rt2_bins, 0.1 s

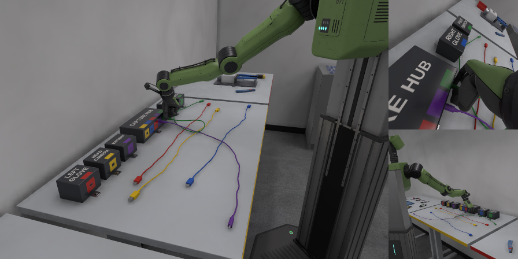R 488 -520 21, 19 12 -97, -67 -71 -22, 0, tips 13 38 104, 19 56 108, 6 45 62, -10 43 56. Base. Camera 823 640 517, -35 -84 -41, -92 38 -1

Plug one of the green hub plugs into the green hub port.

0 128 128 128 128 128 128 255 128 128 128 128 128 128 128 128 128 128 128 128 128 128 128
